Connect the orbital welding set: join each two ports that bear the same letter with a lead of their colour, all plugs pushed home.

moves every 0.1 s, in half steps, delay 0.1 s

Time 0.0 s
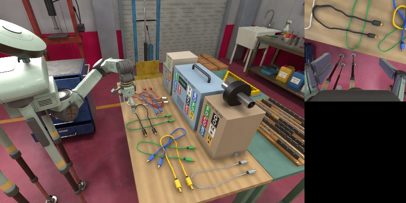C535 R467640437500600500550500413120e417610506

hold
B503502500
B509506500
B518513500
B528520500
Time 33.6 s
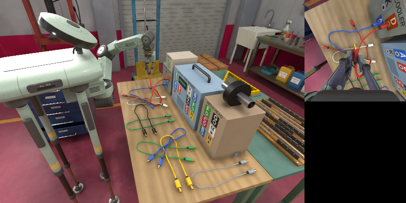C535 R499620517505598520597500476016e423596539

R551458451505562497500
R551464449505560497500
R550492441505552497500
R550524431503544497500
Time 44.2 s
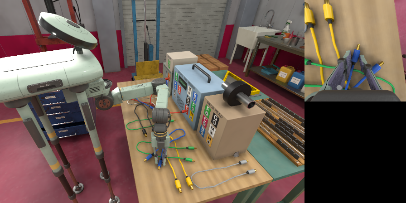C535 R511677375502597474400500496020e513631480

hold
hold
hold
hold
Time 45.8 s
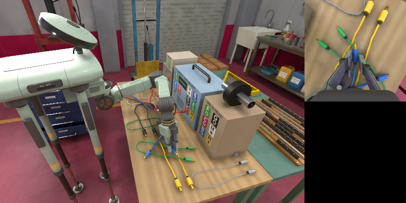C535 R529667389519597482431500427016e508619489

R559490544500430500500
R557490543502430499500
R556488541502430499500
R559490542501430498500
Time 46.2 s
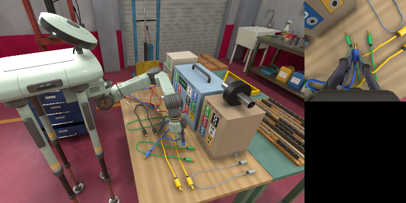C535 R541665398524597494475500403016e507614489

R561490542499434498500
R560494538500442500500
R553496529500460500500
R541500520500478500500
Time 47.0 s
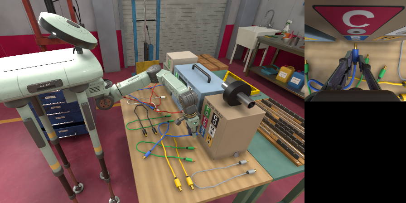C535 R558664408525597507526500403016e507612487

hold
R511498501500498500500
R521498503
R526498505500498500500
R525500508
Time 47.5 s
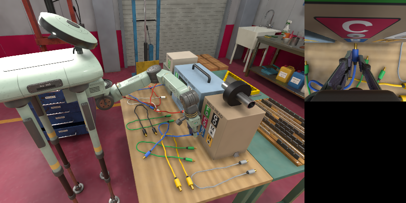C535 R560663408525597507527500404016e507612485

R527500509501498498500
R532502510502498493500
R532502512
R537502515502500491500
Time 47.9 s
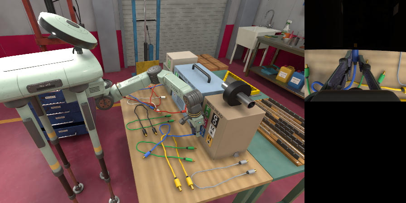C535 R563663409525597508527501404016e508612484

R537502515
R528502511
R516502506499498496500
R504500501498498499500
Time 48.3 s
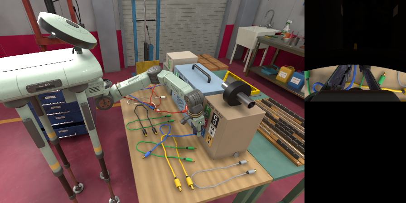C535 R564663409525597508526501404016e508613484

R504500501
R504500501
R504500501
hold
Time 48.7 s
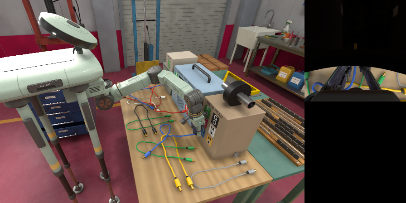C535 R564663409525597507527500404016e508613485

hold
R504500501500500500511
hold
hold
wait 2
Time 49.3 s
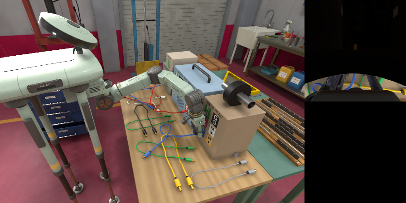C535 R565663409525597507527500404027e508613485

hold
R496488499500498500507
R491468498
R477454508500492500500
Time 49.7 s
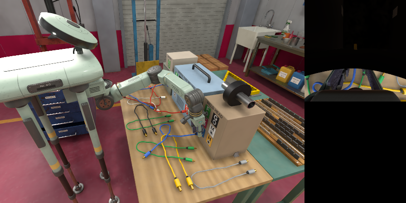C535 R564660409525597507528500404031e507611484

R460450529500480500500
R443458550500468500500
R431468566500460500500
R425478574500456500500
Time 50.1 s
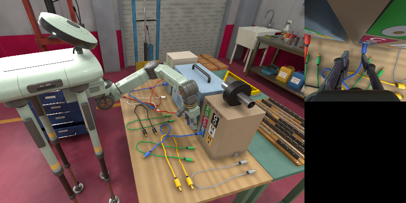C535 R553652418523597512546500411034e501604492

R422480579501454502500e457478565
R418480580501454502500
R420480579501456502500
R422480579501456502500
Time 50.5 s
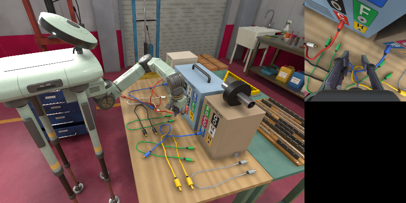C535 R537647434519597518572499430034e491599506

R422484579501454504500e451494558
R420488579501454502500e456512561
R420492581501454502500e446510562
R420496581501454502500e432500562
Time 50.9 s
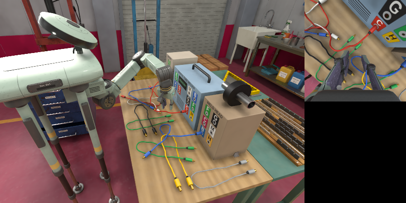C535 R520645450512597523590499456034e480599519

R418500582502454501500
R420504579501454502500
R422508579501456502500
R420514581501454504500
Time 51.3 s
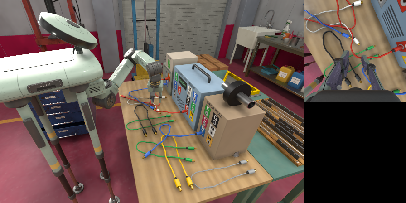C535 R504645467504597525599499487034e462599532

R422520579501456502500e394504545
R423524576501456502500e385506541
R423526576501456502500e384516537
R425526576501456502500
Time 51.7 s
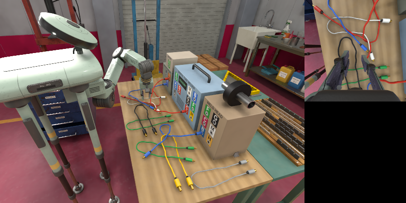C535 R488650483496597526598499518034e439602541

R424526578501456502500
R424524578501456502500e367528513
R425524576501456502500e352506490
R423526576501456502500e345498471
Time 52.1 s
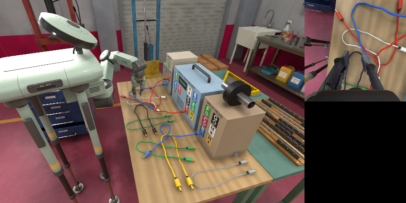C535 R472655499488597523588500548034e411607543

R425524576500456500500e352500457
R424526578500456500500e359506446
R425524576502458499500e380514445
R428528571502460501500e397504439
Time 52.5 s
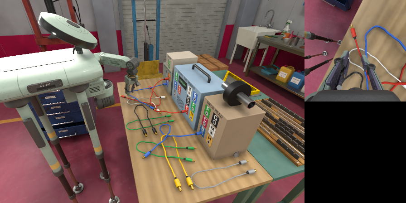C535 R456660514481597517569500573034e382609533

R436536565501464502500e417504444
R455540547500474500500e447512463
R476540527502486499500
R492530510
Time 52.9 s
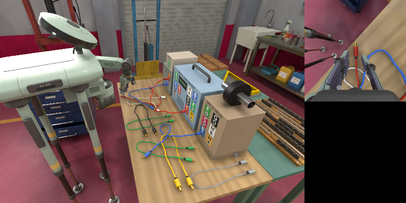C535 R446668525478597513553500585034e369611525

R499516502
R501504502500500500500
hold
hold
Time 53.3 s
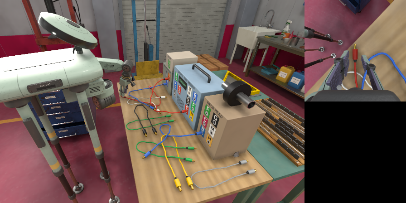C535 R445670525478597513552500585034e369612525

hold
R500514500
R498530501
R496536501
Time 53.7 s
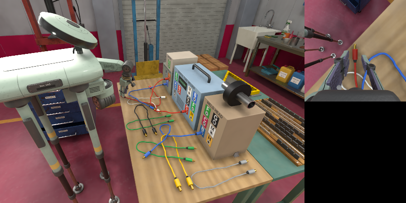C535 R445673525478597514553500585034e369613526

R496530501500498500500
R498518501
hold
hold
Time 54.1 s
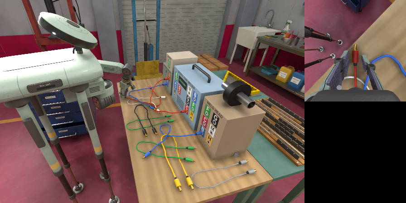C535 R445677525478597513552500586034e369615526

R500504500502500499465
hold
hold
hold
hold
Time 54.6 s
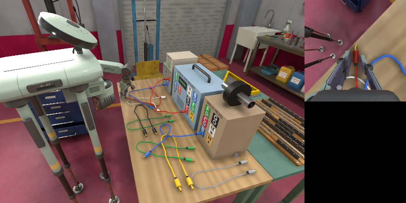C535 R445677525478597513552500586018e369615526

hold
hold
hold
hold
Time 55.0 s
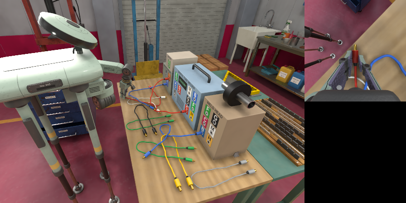C535 R445677525478597513552500586016e369615526

hold
R506480500500504500500
R512456499500510500500
R527432491500522500500
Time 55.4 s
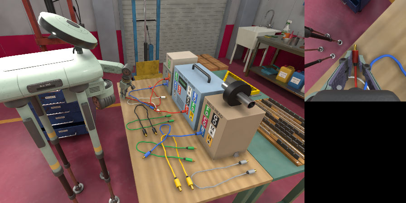C535 R446675525478597514553500585016e369613526

R541418485500534500500
R553418480501542502500
R562418475500548500500
R566422474498552501500
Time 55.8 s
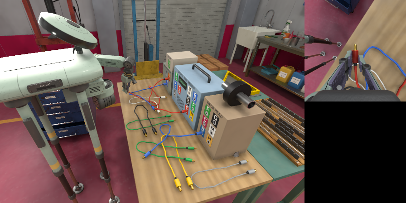C535 R454658522482596520573500569016e379607530

R568422474498556501500e576486536
R567424472500556500500e582488534
R567426465500556500500e585488531
R565434458500552500500e591488530
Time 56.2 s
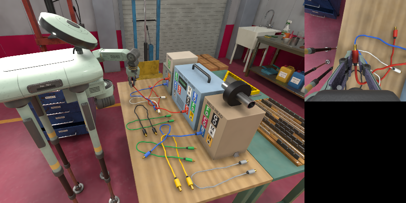C535 R468642516490596525593500536016e395603537

R560446447500550500500
R555460436500544500500
R547472427500540500500
R541482423498534501500
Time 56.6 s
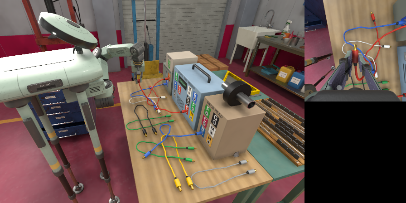C535 R480632505499596527600501503016e413598539

R537490422498530499500
R535494420498526499500
R533494421498526501500
R532494419498526501500e563466473
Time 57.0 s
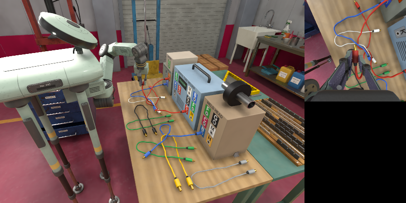C535 R488630488504596526598500482016e427591536

R533496421498526499500e563470473
R533496421499528498500e579484477
R533494421498528501500e594498479
R533494421498526501500e599504476
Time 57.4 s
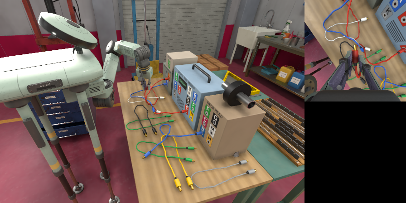C535 R494629472509596525593501463016e444587530

R533494421498526499500e596506470
R531494421499526498500e592506463
R531496421500526500500e588506458
R533496423498526501500e581506454
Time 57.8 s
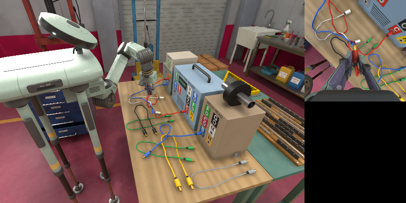C535 R501627455513596523584501446016e464588522

R533494423498526499500e574506451
R533494421498526499500e570506446
R532494419498526499500e565504441
R533496421498526501500e559504441
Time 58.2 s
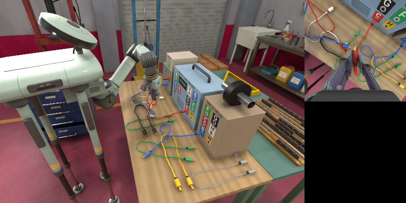C535 R508626439517597520573501432016e479588510

R533494421498528501500e554504438
R533494421498526499500e548506438
R533494421498526499500e543506437
R533494421499526498500e545512436
